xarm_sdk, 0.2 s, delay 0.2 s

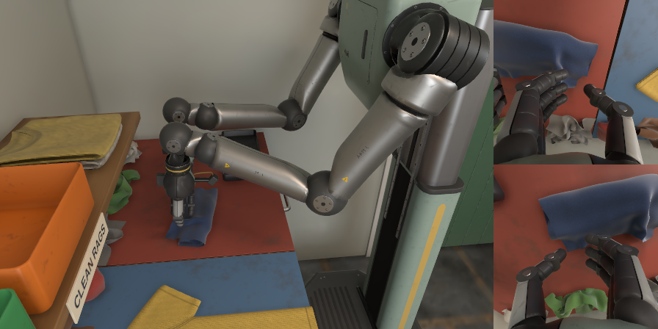R 576 -76 873, 1 1 -100, 22 98 1, 29, tips 0 -24 145, 23 23 146, 0 23 146, -23 23 146. L 578 86 883, 8 -2 -100, 5 100 -1, 25, tips 0 22 145, 23 -20 147, 0 -20 147, -23 -20 147. Base. Camera 444 830 1511, -5 -84 -54, -100 7 -3
right.set_servo_cartesian([575.7, -76.5, 873.1, 179.6, 0.5, 167.4])
right.set_gripper_position(196)
right.move_thumb(0.0, -24.1, 144.8)
right.move_index(23.0, 22.9, 146.3)
right.move_middle(0.0, 22.7, 146.4)
right.move_ring(-23.0, 22.8, 146.2)
left.set_servo_cartesian([577.7, 86.4, 883.1, -179.2, 4.5, 177.4])
left.set_gripper_position(166)
left.move_thumb(0.0, 21.8, 144.9)
left.move_index(23.0, -20.4, 146.6)
left.move_middle(0.0, -20.5, 146.7)
left.move_ring(-23.0, -20.2, 146.8)
base.move(0.0, 0.0, 0.0)

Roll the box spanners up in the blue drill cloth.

right.set_servo_cartesian([568.7, -68.6, 881.4, 178.9, 2.0, 156.6])
right.set_gripper_position(270)
right.move_thumb(0.0, -29.3, 144.8)
right.move_index(23.0, 27.3, 146.3)
right.move_middle(0.0, 28.1, 146.4)
right.move_ring(-23.0, 27.7, 146.2)
left.set_servo_cartesian([558.2, 124.4, 903.7, -177.2, 9.3, 189.7])
left.set_gripper_position(180)
left.move_thumb(0.0, 23.1, 145.0)
left.move_index(23.0, -21.4, 146.6)
left.move_middle(0.0, -21.5, 146.7)
left.move_ring(-23.0, -21.4, 146.9)
base.move(0.1, 0.0, 0.0)
